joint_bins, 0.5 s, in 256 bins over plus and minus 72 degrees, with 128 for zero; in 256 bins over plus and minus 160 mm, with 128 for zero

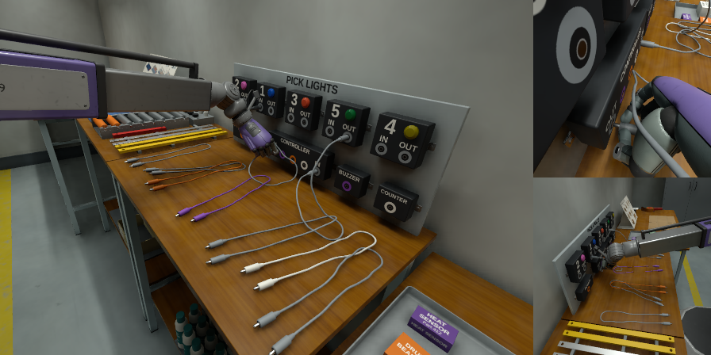R joints -15 81 252 -38 -68 133, 863 97 50, 54 12 -83, -7 -98 -19, 0, tips 13 38 104, 19 57 104, 7 33 70, -8 29 63, -17 31 56. Torso joints 693. Base. Camera 287 -509 390, 61 65 -46, 75 -66 6

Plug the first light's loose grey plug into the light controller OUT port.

128 128 130 128 128 128 0 129 134 122 129 124 122 128 128 128 128 128 128 128 128 128 128 128 128 128
